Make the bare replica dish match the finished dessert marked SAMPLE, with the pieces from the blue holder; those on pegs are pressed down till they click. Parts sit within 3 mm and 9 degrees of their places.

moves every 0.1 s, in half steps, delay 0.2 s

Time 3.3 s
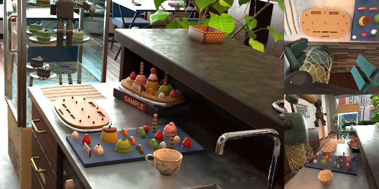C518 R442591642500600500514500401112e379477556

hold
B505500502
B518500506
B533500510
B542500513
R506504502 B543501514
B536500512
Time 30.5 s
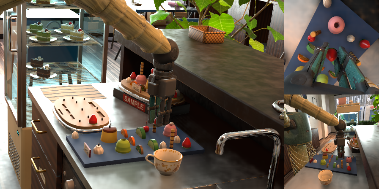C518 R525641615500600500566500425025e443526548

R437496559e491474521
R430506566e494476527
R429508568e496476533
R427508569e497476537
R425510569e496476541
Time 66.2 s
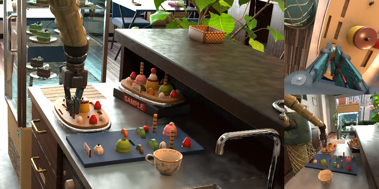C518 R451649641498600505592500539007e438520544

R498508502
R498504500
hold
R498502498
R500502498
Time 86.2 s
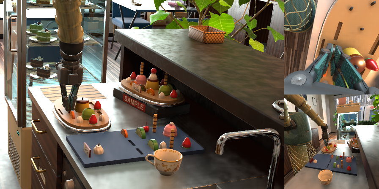C518 R445651654498600505592500540007e441516560

R502504498498500500500
R500508500494500497500
R500514502489500495500
R500510502
hold
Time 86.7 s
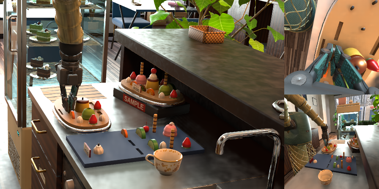C518 R445652654500600502592499540007e442515565

hold
R500504500500500500510
R500504500498500498508
hold
R500498500500500500500
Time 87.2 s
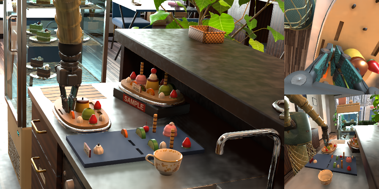C518 R445653655500600500592500540017e442515566

hold
R500498500
R500490502
R500474502
R500458500e485486476
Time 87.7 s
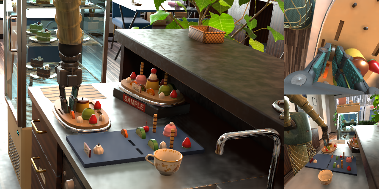C518 R446653654501600500592500539015e441515566

R502446498e479482466
R516446488e478484461
R533456477
R554474464500500502504
R574492452
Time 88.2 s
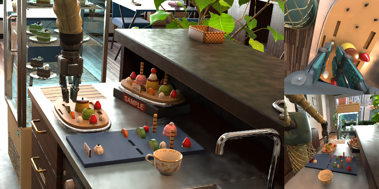C518 R448640653501600500592499540015e436510557

R585504442e501530445
R589512439e503534449
R589518441e504536457
R587520442e505536463
R585520442e506534467
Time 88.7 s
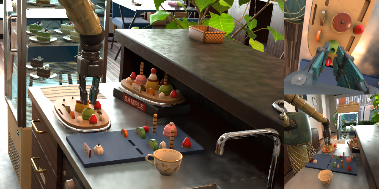C518 R469640638499600500592500540019e436518542

R585522442e508534473
R580522447498498498500e509532479
R568524454e508530485
R550524467
R530522480
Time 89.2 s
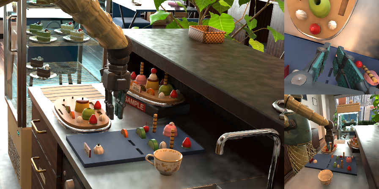C518 R490645624499600500592501540019e438526535

R515516492
hold
R500500502500500498500
hold
R500500500
